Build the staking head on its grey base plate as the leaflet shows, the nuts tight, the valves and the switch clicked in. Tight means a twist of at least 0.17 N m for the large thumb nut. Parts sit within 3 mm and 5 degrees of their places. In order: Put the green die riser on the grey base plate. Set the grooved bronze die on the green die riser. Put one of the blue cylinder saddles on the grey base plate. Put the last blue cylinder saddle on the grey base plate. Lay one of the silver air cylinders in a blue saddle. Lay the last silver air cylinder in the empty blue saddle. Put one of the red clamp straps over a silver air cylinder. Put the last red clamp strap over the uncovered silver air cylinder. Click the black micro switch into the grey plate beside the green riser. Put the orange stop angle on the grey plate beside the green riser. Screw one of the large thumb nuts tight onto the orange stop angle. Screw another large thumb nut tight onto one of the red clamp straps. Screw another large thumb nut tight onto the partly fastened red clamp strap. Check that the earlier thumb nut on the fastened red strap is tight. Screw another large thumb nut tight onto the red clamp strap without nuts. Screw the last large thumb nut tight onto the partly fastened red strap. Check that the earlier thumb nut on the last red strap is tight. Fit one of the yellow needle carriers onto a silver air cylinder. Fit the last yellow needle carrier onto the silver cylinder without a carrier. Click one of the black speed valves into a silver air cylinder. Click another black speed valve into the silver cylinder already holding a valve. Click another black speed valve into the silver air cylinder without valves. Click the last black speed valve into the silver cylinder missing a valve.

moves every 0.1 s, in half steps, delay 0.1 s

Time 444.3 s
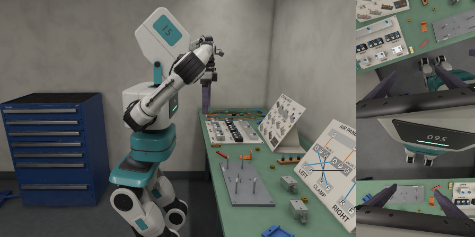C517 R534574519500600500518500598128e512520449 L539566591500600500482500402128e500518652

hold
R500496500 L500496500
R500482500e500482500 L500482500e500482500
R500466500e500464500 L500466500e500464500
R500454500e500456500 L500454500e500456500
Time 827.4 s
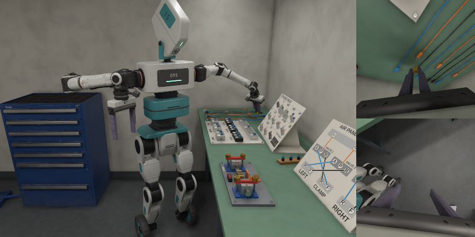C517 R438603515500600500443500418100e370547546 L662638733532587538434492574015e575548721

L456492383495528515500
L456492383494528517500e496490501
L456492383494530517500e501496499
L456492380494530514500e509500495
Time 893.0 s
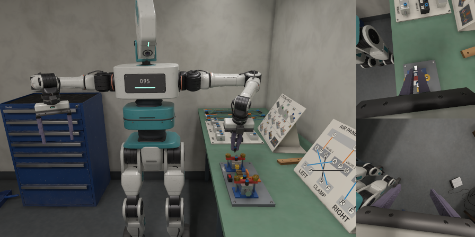C517 R367603500500600500410500457100e324547560 L570626526500594535600500498013e598548571

hold
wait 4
L500514500500498500500
L501528501
L501532501
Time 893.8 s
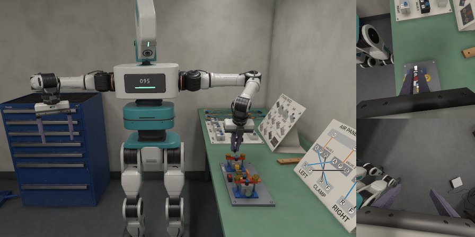C517 R367603500500600500410500457100e324547560 L570629526500594535600500499013e598548570

L500528500
L500524500
L500524500
L500526503
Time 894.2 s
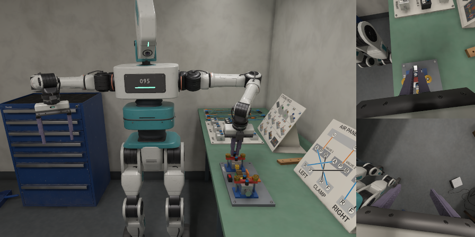C517 R367603500500600500410500457100e324547560 L570634526500594535600500499013e598549569

L501532504
L501528504
hold
hold
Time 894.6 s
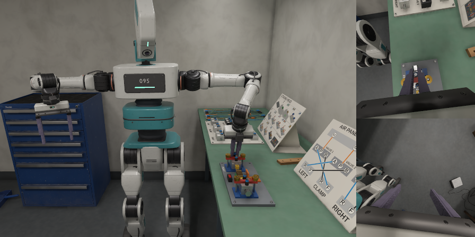C517 R367604500500600500410500457100e324547560 L570635526500594534600500499013e598549568

hold
L501516504
L501508501
L501502501
L500498500
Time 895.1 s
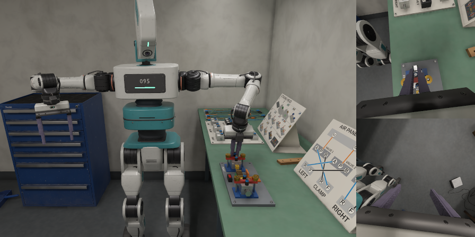C517 R367604500500600500410500457100e324547560 L570635526500594534600500499013e598549569

hold
L500496500
hold
hold
L500496500500500500510
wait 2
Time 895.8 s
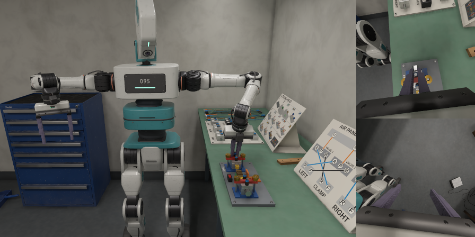C517 R367603500500600500410500457100e324547560 L570635526500594534600500499013e598549569

L500498500
hold
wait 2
L500482500
L499460499
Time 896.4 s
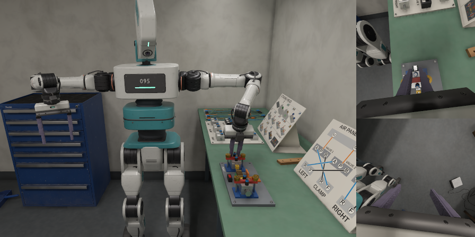C517 R367603500500600500410500457100e324547560 L570635526500594534600500499023e598549569

L491436487497506503500
L481422471494516505500
L464430446487532509500
L447444423483546514500
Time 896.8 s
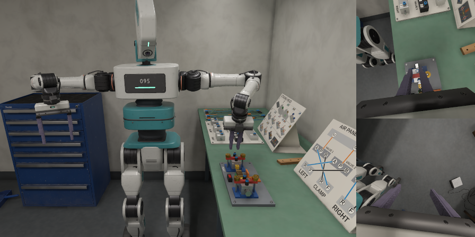C517 R367603500500600500410500457100e324547560 L568622523500595532600502493023e598548570

L441456410480554513500
L438464407478554512500
L438466407478554509500e485502426
L442466412479552506500
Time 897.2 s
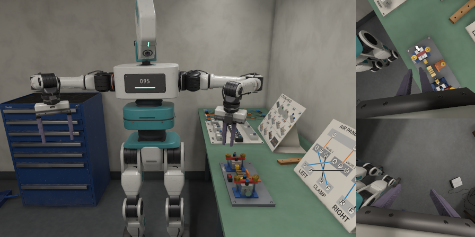C517 R367603500500600500410500457100e324547560 L555611504500599517589507456023e597550556

L450472426480544505500
L459478442484536504500
L473484459490524501500
L484490474493514501500
